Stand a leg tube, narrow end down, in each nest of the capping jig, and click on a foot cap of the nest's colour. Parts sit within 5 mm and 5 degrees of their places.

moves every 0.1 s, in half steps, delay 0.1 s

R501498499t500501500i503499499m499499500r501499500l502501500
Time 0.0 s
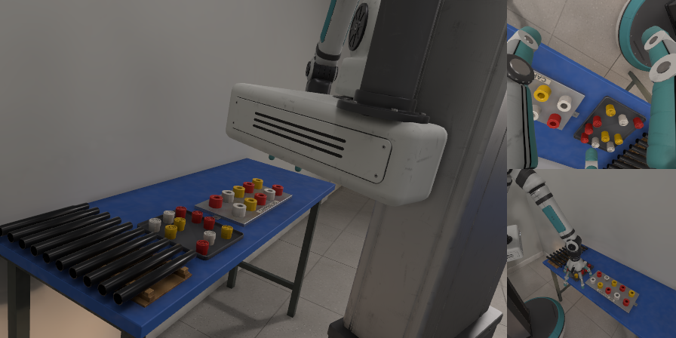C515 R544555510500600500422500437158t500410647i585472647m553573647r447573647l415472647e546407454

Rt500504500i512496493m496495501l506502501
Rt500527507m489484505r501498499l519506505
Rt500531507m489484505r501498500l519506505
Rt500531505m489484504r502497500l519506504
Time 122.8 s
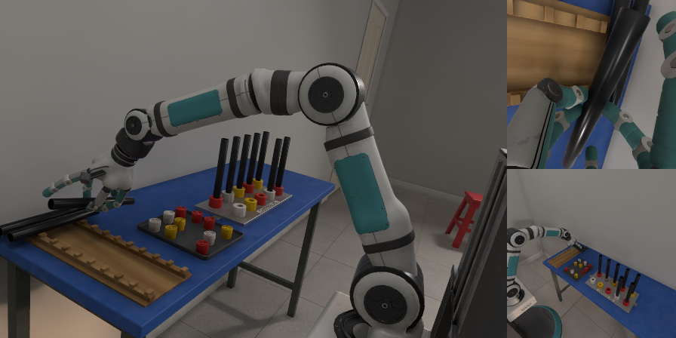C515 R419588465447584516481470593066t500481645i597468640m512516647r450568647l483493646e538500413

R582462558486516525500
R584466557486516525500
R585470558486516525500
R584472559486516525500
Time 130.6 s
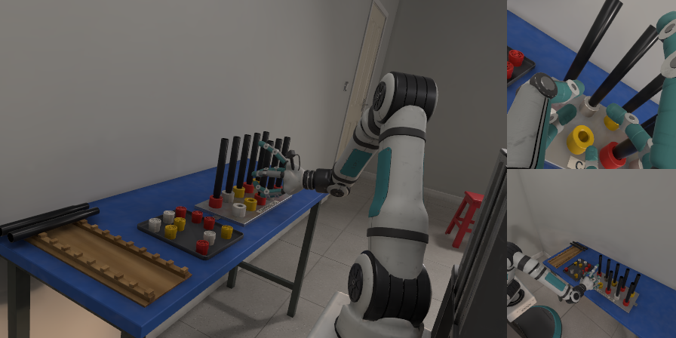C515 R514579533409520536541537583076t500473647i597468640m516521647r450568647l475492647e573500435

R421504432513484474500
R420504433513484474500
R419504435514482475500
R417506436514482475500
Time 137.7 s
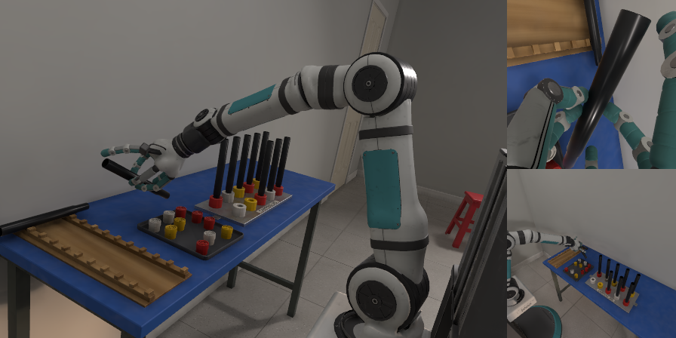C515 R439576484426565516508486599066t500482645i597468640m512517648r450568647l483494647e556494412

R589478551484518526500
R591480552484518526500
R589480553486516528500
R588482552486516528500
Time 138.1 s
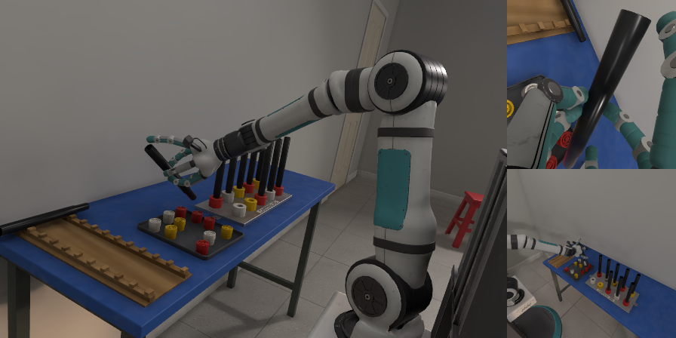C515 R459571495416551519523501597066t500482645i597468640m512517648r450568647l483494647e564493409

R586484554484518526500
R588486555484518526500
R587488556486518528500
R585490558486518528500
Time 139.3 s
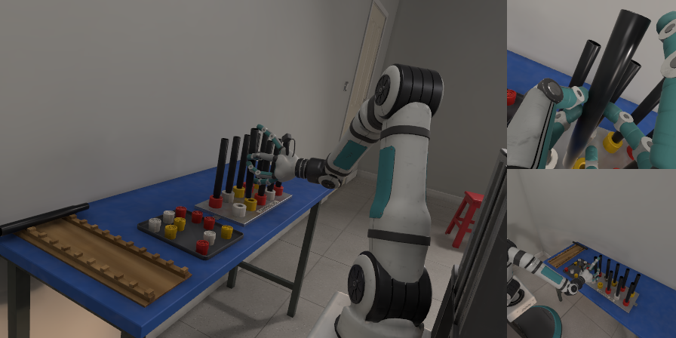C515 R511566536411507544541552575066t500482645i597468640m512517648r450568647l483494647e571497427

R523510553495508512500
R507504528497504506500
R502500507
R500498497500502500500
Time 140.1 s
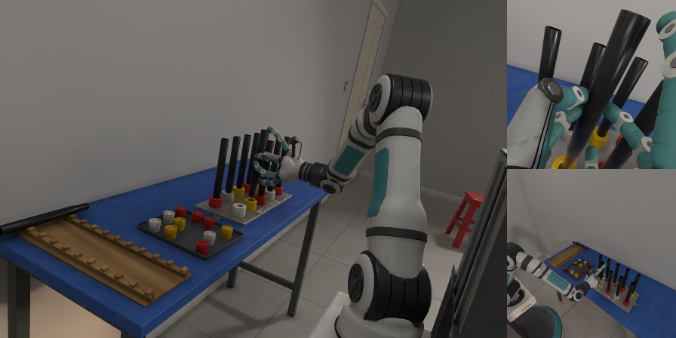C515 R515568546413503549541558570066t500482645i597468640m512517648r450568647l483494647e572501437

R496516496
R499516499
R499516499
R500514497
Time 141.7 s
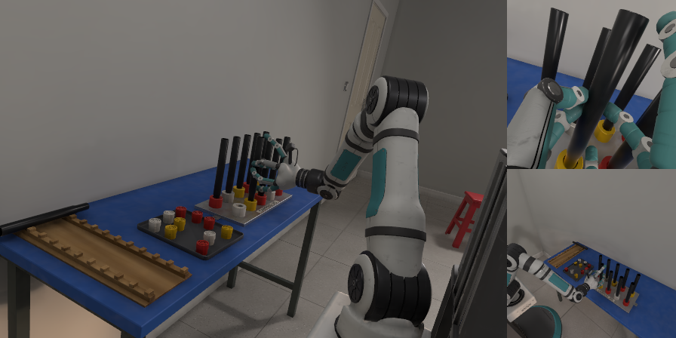C515 R514574545413504549542558570066t500482645i597468640m512517648r450568647l483494646e571502439

R500526497
R501530499
R501524499
R500514497
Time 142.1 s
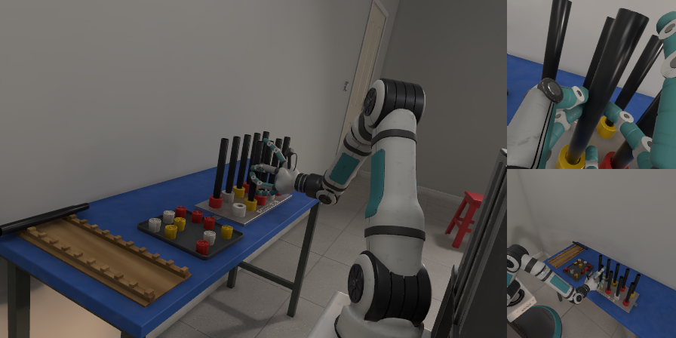C515 R514579545413504549542558570066t500482645i597468640m513516648r450568647l483494646e571505443

R499506499
hold
hold
Rt500492500m503504500l492498500
Rt500487500m505507500
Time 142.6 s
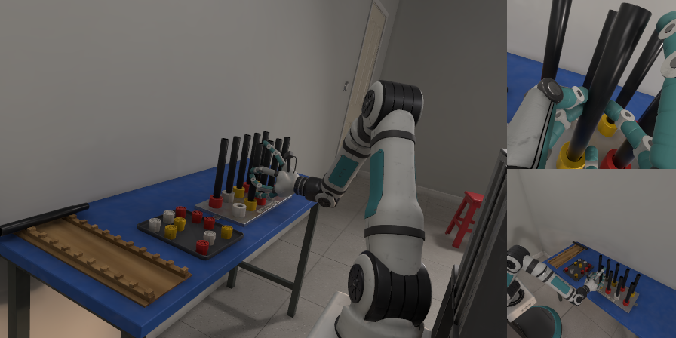C515 R514580545413504549542558570066t500482645i597468640m515515648r450568647l485493646e571505443

Rt500487498m504507499l492498499
Rt500494500m504506500l492497499
Rt500502501m499502500l495499501
Rt500504502m497500500l497500502
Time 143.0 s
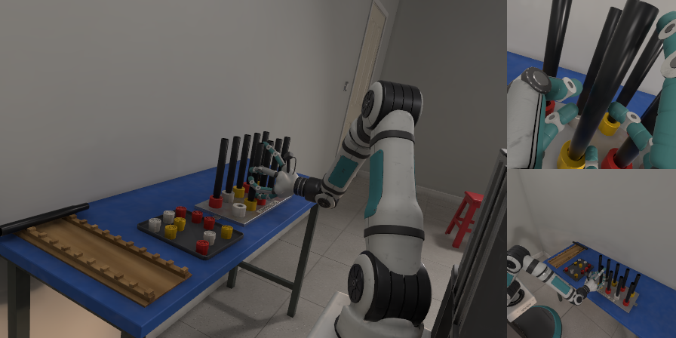C515 R514580545413504549542558570080t500470644i597468640m520522647r450568647l476490644e571505444

Rl500502502
R501498499t500502501
hold
hold
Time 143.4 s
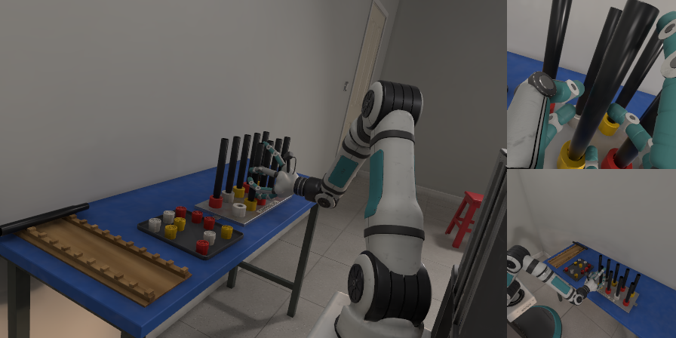C515 R514580545413504549542558570076t500473646i597468640m516521647r450568647l474491647e571505444

hold
hold
hold
hold
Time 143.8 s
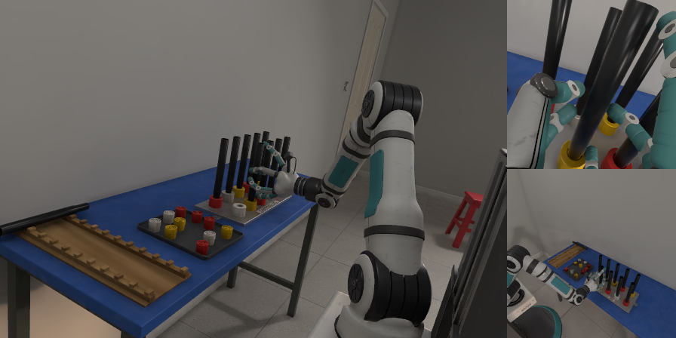C515 R514580545413504549542558570075t500474646i597468640m516521647r450568647l475492647e571505444

R501498501
R506498500
R519494488
R528490469501498499500
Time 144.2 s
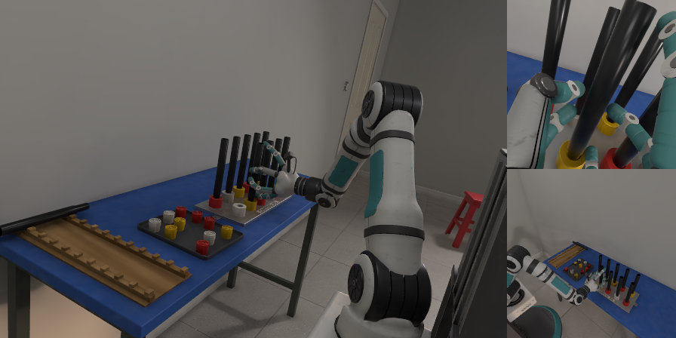C515 R515580545413504549542558570075t500474646i597468640m516521647r450568647l475492647e572504443

R515488438507492490500
R488492414510486480500
R457494413514484475500
R435498423516482474500
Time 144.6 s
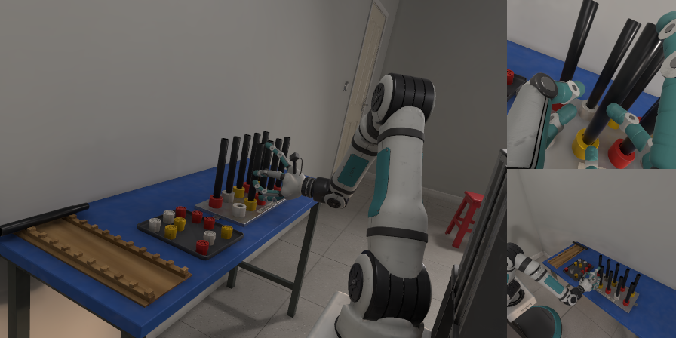C515 R515579530410511543542549576075t500474646i597468640m516521647r450568647l475492647e572498431

R423502430514482472500
R419504435514482472500
R416504438514480472500
R415504442514480472500
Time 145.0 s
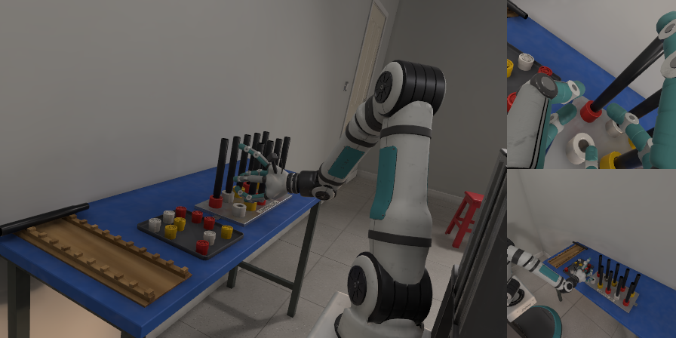C515 R498580515409525533540531586075t500474646i597468640m516521647r450568647l475492647e568495420

R414504446514482472500
R412504448516482474500
R411504447516482474500
R411506449514482472500
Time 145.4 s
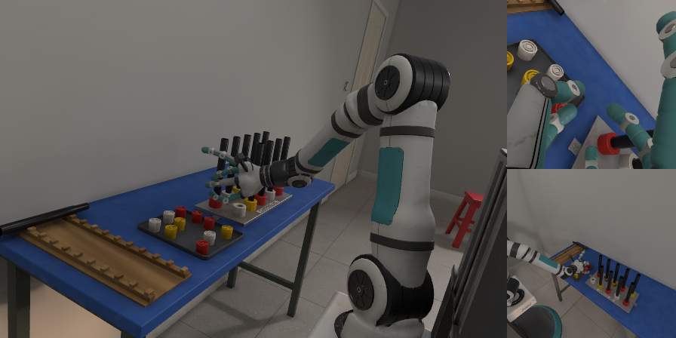C515 R478582503412541524532513594075t500474646i597468640m516521647r450568647l475492647e565493413

R410506451514482472500
R410506451514482472500
R408506452516482474500
R408506455516482474500
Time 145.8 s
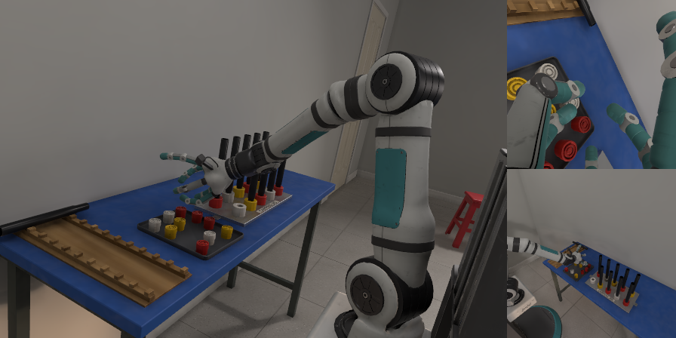C515 R458584492420557518520496598075t500474646i597468640m516521647r450568647l475492647e560494413

R410506457513482474500
R413506456513482474500
R414508458514484475500
R416508459513484477500
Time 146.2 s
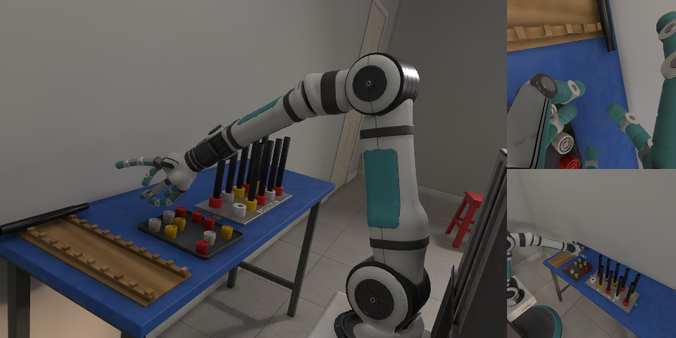C515 R440586483429569515506484599075t500474646i597468640m516521647r450568647l475492647e552496414

R413508459514482475500
R409508458516482474500
R406508458516484474500
R407510460516482474500
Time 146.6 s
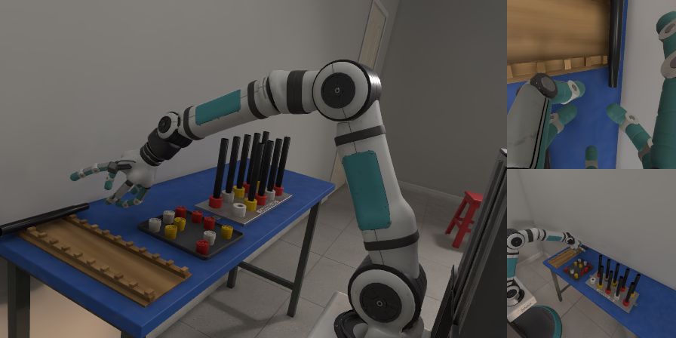C515 R420589473442580515489474596075t500474646i597468640m516521647r450568647l475492647e538501417

R407512460516482474500
R406514461514482475500
R419514467510486480500
R439512478506492487500
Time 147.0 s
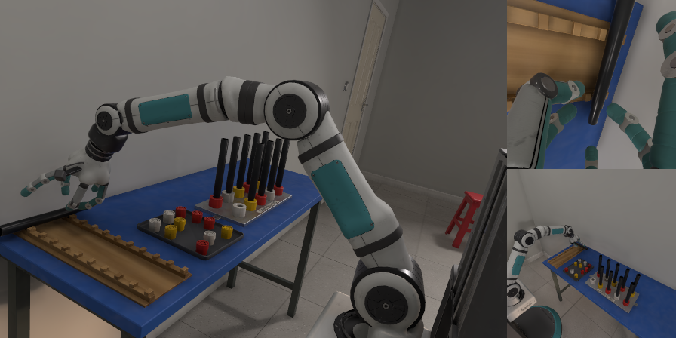C515 R396593463460590518468467589075t500474646i597468640m516521647r450568647l475492647e513518418

R464506489504496496500
R489500498503498500500
hold
hold
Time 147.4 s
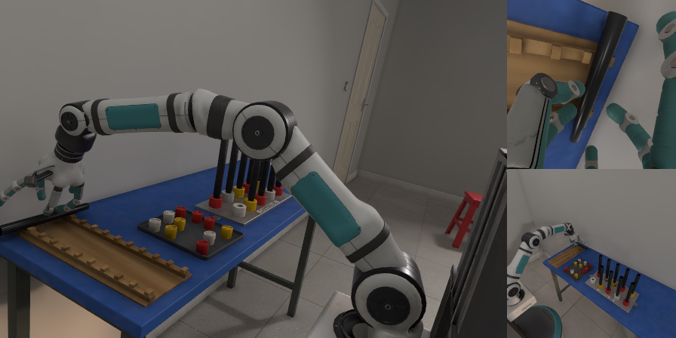C515 R390595461463591520464466587075t500474646i597468640m516521647r450568647l475492647e509522417

hold
hold
hold
R504498504
hold
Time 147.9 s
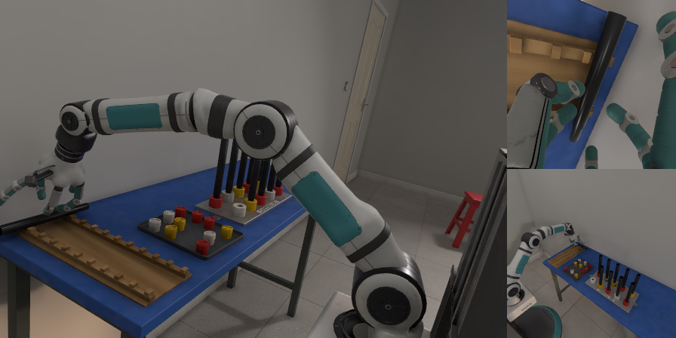C515 R390595461463591520464466587075t500474646i597468640m516521647r450568647l475492647e509522418

hold
hold
R494516500500498500500
R485534502
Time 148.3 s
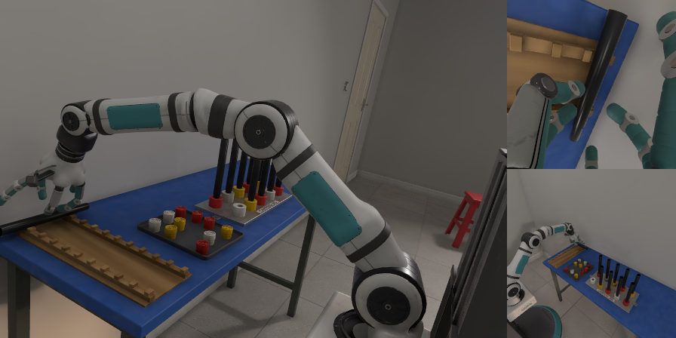C515 R389596462463591520464466587075t500474646i597468640m516521647r450568647l475492647e508523418

R482544505
R485540508
R489532509
R493520507
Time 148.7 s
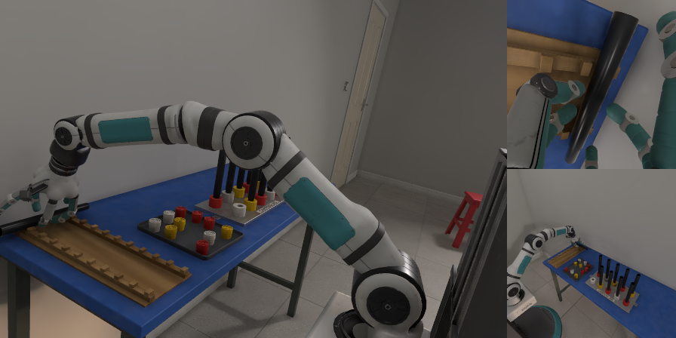C515 R385605463463591520463466587075t500474646i597468640m516521647r450568647l475492647e504529419

R497508503
R501500501
hold
hold
Rt500508500m494494499l508503500
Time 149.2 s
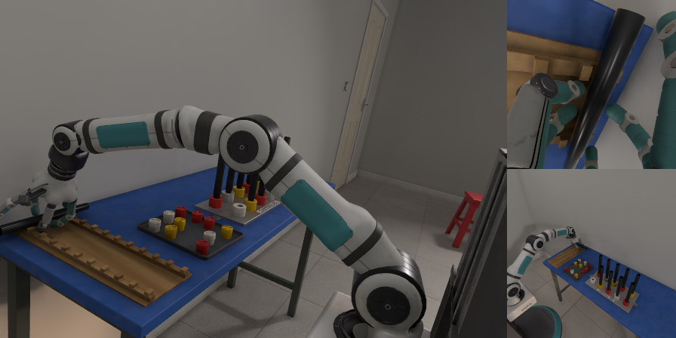C515 R385607463463591520463466587075t500474646i597468640m516521647r450568647l475492647e503530420

hold
hold
Rt500503500m497496500
Rt500504499m496493499l503501499
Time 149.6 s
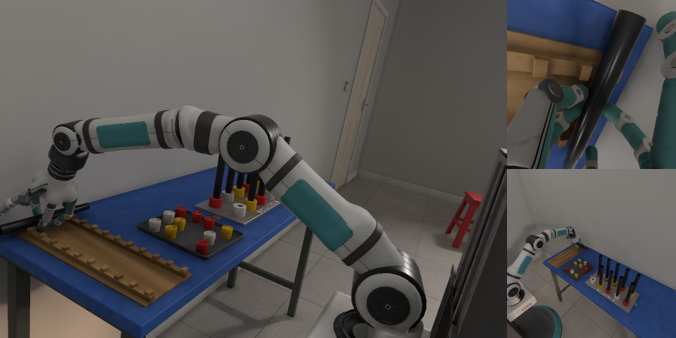C515 R385607464463591520463466587068t500481647i597468640m512518648r450568647l481494647e503530420

Rt500504499m495490497l504501498
Rt500505498m494488495l505502498
Rm492486492l506502497
Rt500505497m492486492l506503497
Rm493486492l506503496
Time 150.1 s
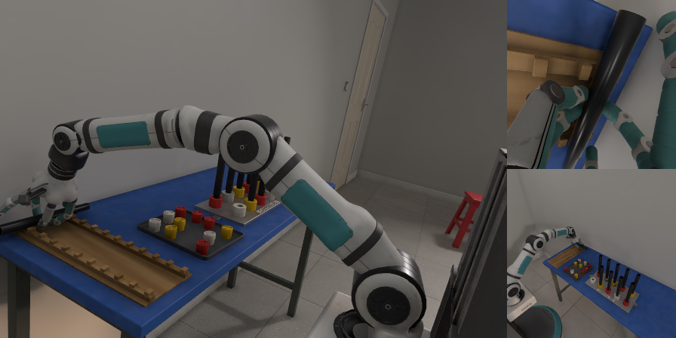C515 R385606464463591520463466587066t500482647i597468640m512517648r450568647l482494647e503530420

hold
hold
R509472502
R517446508497502506500
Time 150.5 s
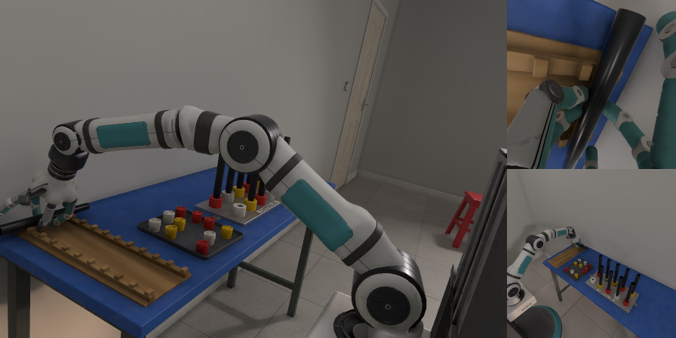C515 R385606463463591520463466587066t500481647i597468640m513516648r450568647l483494646e504529420

R536430519494510516500
R554432530489516525500
R567436536486518528500
R574446540486518528500
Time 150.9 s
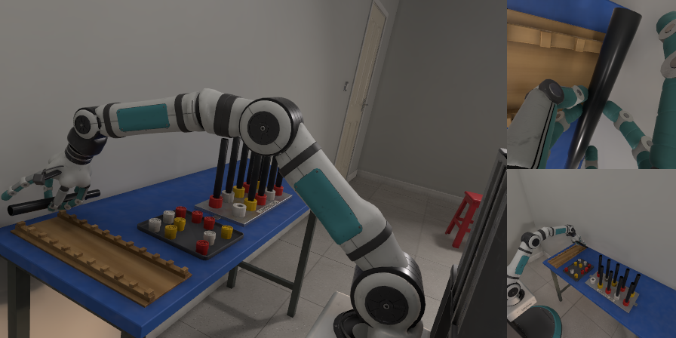C515 R393592468452586518476467591066t500481647i597468640m513516648r450568647l483494646e518514420

R577454540486518528500
R579460541486518528500
R581464541486518528500
R583468542484520526500
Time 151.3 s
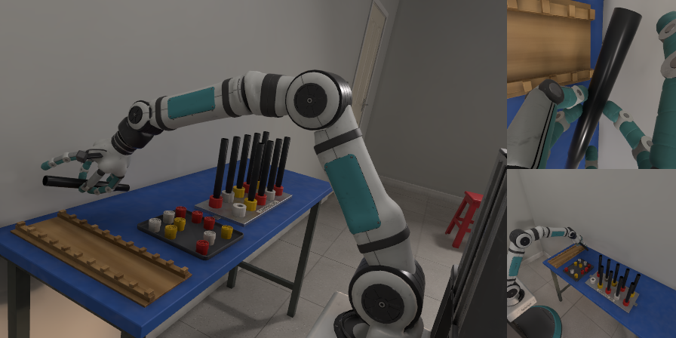C515 R410582477437576517495474597066t500481647i597468640m513516648r450568647l483494646e536502418

R582470544484520526500
R580474543487518526500
R579476541487518526500
R580478540487518526500
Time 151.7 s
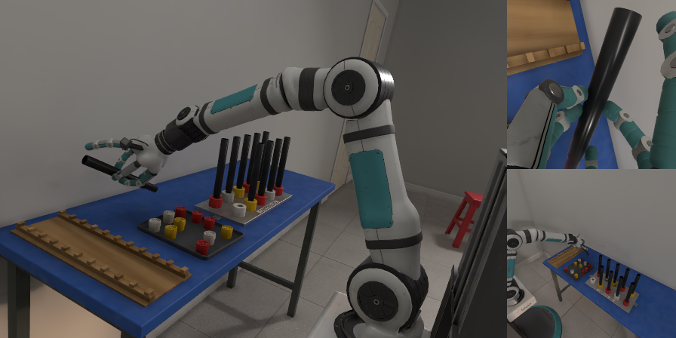C515 R425576485426565519512484598066t500481647i597468640m513516648r450568647l483494646e547498416

R581480541486518528500
R583482542486518528500
R583482545486518528500
R584482544487518529500
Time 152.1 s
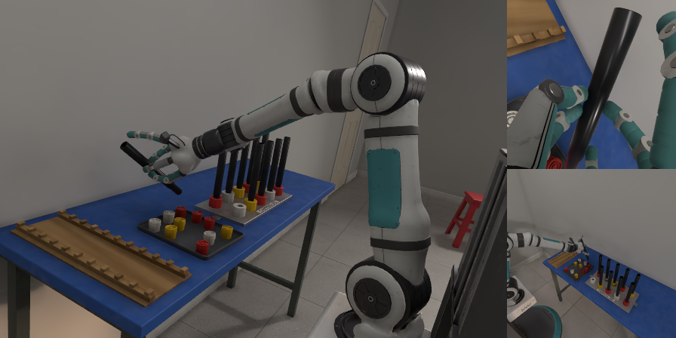C515 R445571496416549525529501596066t500481647i597468640m513516648r450568647l483494646e559494413

R583484542487518529500
R583486542486520528500
R584490544486520528500
R584490544486518528500
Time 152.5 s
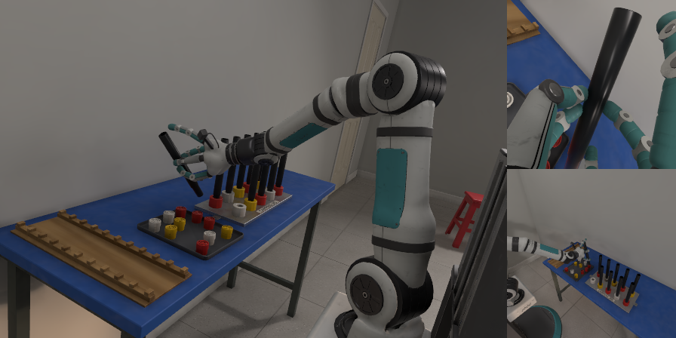C515 R464568506411533533540518590066t500481647i597468640m513516648r450568647l483494646e564493412

R583492542486518528500
R583492542486520528500
R584494544486520528500
R584498544487518529500
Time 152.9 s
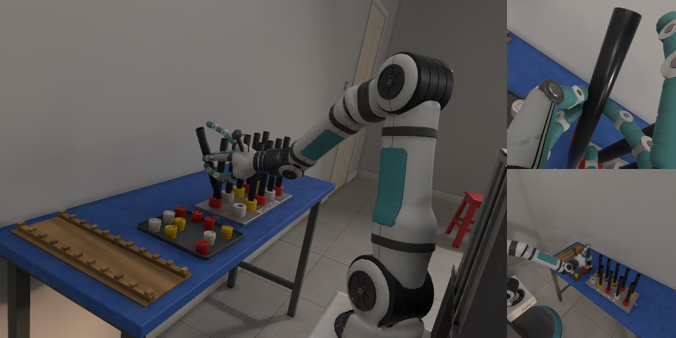C515 R480566515411520541546535582066t500481647i597468640m513516648r450568647l483494646e566493413

R582500544487518529500
R580504543487520526500
R570508536490516520500
R554512527494508513500
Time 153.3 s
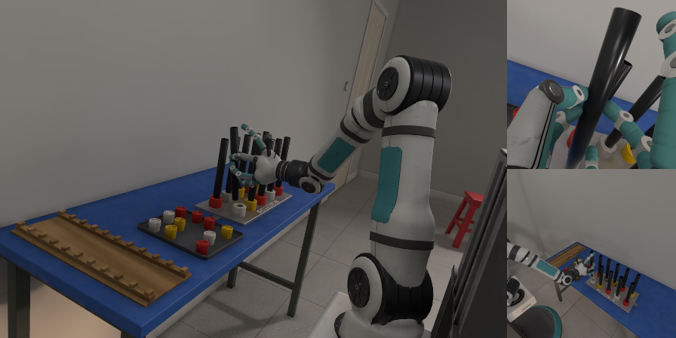C515 R501566526416505554547554569066t500481647i597468640m513516648r450568647l483494646e569494419

R532508515497504506500
R512502505
hold
hold
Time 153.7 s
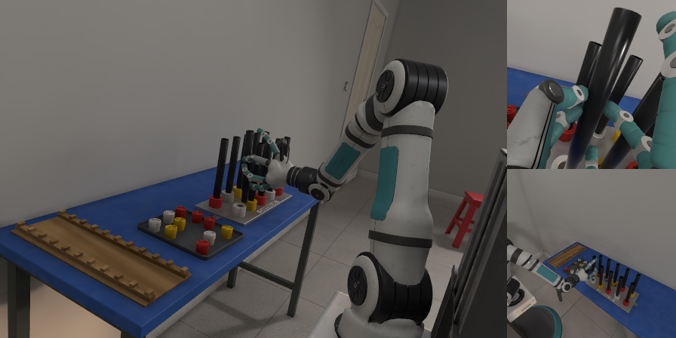C515 R506568529417502556547558567066t500481647i597468640m513516648r450568647l483494646e569495422

hold
hold
R499498499
hold
R500500497
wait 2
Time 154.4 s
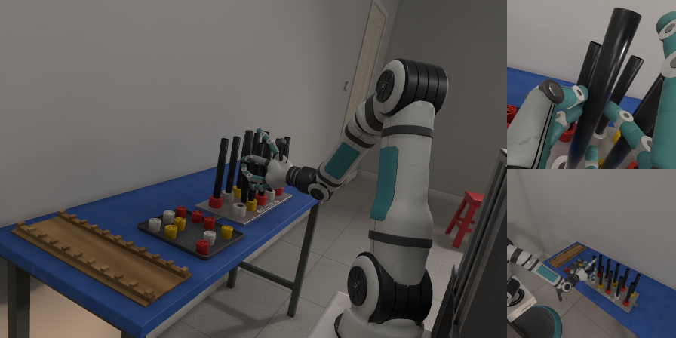C515 R506568529417502556547557567066t500481647i597468640m513516648r450568647l483494646e569495422

R500508500501500511500
R499516501501500517500
R499520501501500511500
R500516500
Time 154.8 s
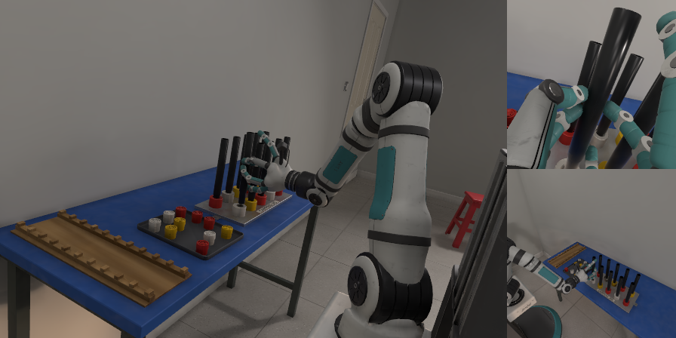C515 R506570529417496556543561567066t500481647i597468640m513516648r450568647l483494646e568497427

R500516497
R500516497
R501510499
hold
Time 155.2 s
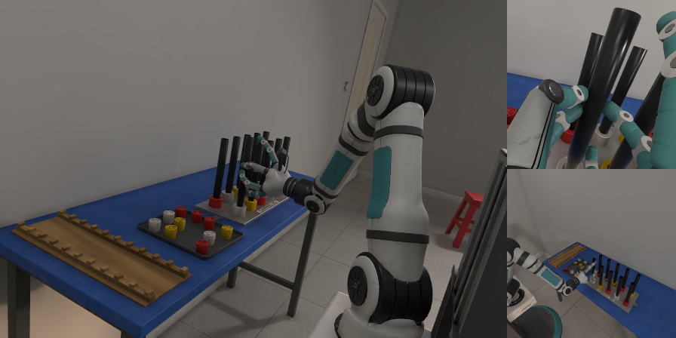C515 R506574529417495556542561567066t500481647i597468640m513516648r450568647l483494646e568498430

hold
hold
R500512500
R500526500
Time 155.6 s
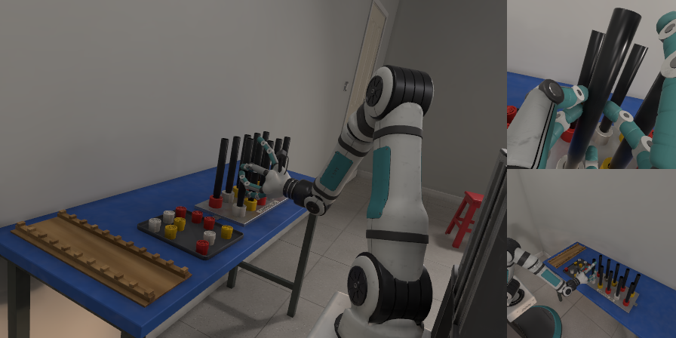C515 R506575529417495556542561567066t500481647i597468640m513516648r450568647l483494646e567498431

R501530499
R501524499
R501514499
hold
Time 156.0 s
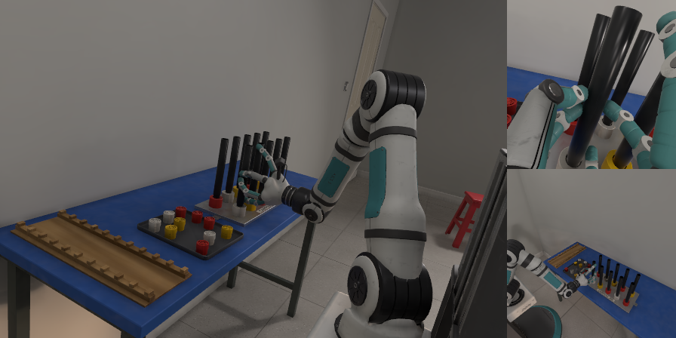C515 R506580529417495556542561567066t500481647i597468640m515514648r450568647l485492645e567500435

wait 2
Rt500487499m504506500l492498499
Rt500489497m505507500
Rt500489496m504507499
Rt500496500m502505500l491498501
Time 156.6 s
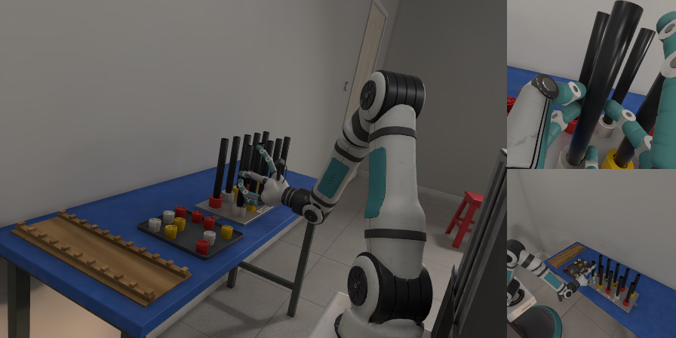C515 R506580529417495556542561567076t500472645i597468640m518518648r450568647l479491644e567501435

Rt500501502m498502500l495500502
Rt500504503m497501500l498501502
hold
hold
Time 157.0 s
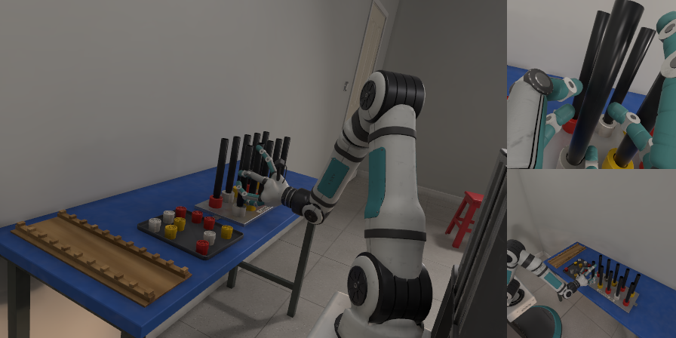C515 R506580529417495556542561567077t500472646i597468640m517521647r450568647l474490646e567500435

Rl501501500
hold
hold
hold
R516498488t500499500i484505507m500501499r502498500l499500500
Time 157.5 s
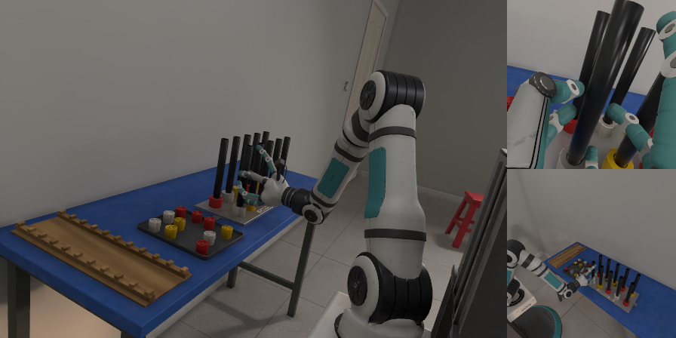C515 R506580529417495556542561567076t500473646i597468640m516521647r450568647l475492646e567500435

R536496475i481506507r504495500
R555486463i480507506r506492500
R563474457i485505502r506491499
R549458466i488504500r506491499
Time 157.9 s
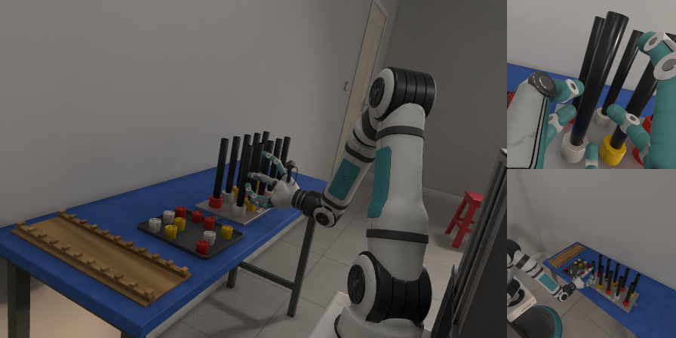C515 R517578522417495556542561567070t500472646i576475647m516522646r456560647l474491646e571497428

R529452480i489504500r506491500
R511468491i489503500r506491500
Ri489504500r507491500
Ri489504500r507491500
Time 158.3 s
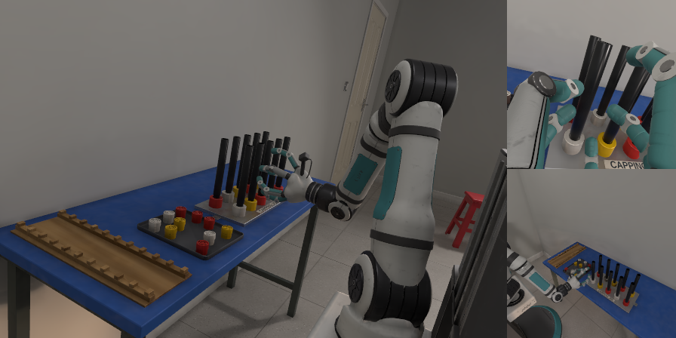C515 R520571519417495556542561567062t500472646i563479647m516522646r464550646l474491646e573495420

Ri489504500r507491500
Ri489503500r507490500
Ri489503500r507490500
Ri489504500r507490500
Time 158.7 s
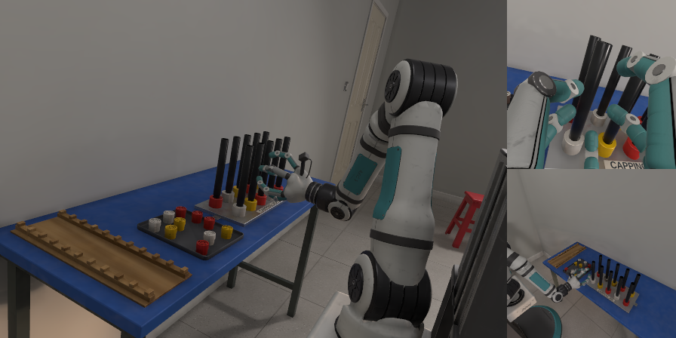C515 R520571519417495556542561567053t500472646i550484647m516522646r472539646l474491646e573495420

Ri489504500r507491500
R500494500i489504500r507491500
R500486500i488504500r507491500e500488503
R501476499i488504500r506491500e500476506
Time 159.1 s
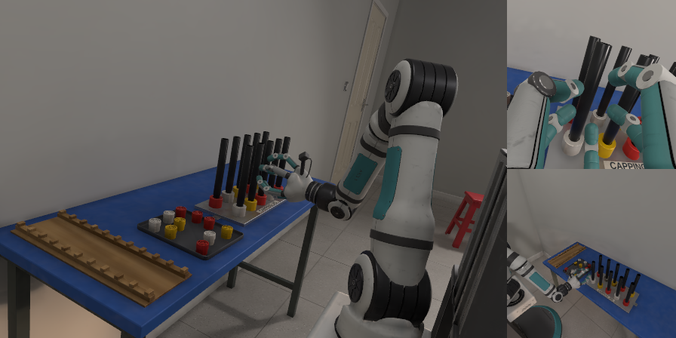C515 R520570519417495556542561567044t500472646i537488647m516522646r480528647l474491646e573493420

R501466499i489503500r503496500e502466504
R501456499i495501500r502497500e501460499
R500446500r500499500e501456493
R500446500t500504499i496501498m497496498r504495498l505502498e501456493
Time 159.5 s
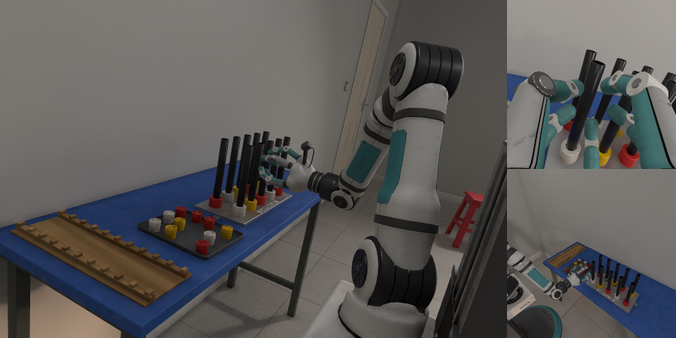C515 R520560519417495556542561567040t500472646i529491647m516522646r483523647l474491646e573485419

R500452500t500508497i490503495m493491495r507491495l511504495e501458499
R501458499t500499500i499501500m500500501r501499500l500500501e500460503
R501460499t500497501i501500501l496499502e500460503
R500458500m504505503r496505503e500460503
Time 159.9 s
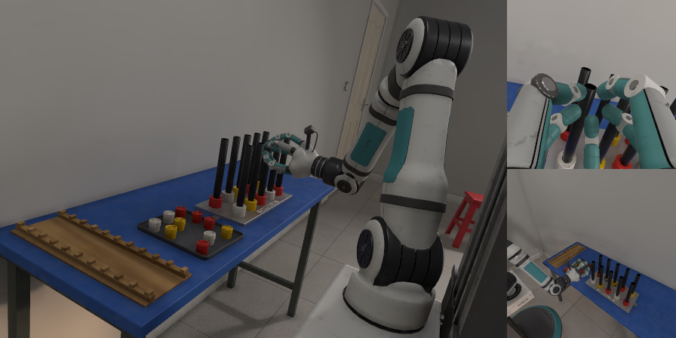C515 R520550519417495556542561567033t500474646i525492645m514520646r486520645l477493646e573475419

R500458500e500460503
R500458500i501500501e500460503
R501456499e500458500
R501456499e500458503
